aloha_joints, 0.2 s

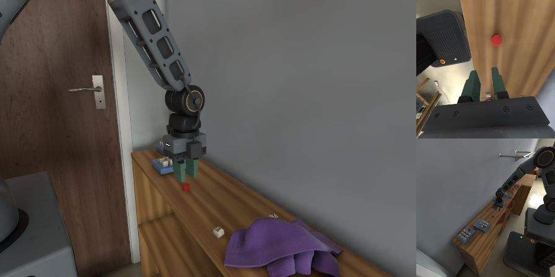R joints -3 27 120 1 33 -86, 448 23 80, 0 1 -100, 100 -2 0, 25. Torso joints 465. Base. Camera 164 -386 318, 63 72 -28, 75 -66 2
[-0.056, 0.472, 2.093, 0.011, 0.575, -1.504, 0.27, 0.465, 0.000, 0.000, 0.000]

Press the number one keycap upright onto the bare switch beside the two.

[0.099, 0.474, 2.118, 0.000, 0.546, -1.684, 0.27, 0.465, 0.000, 0.000, 0.000]
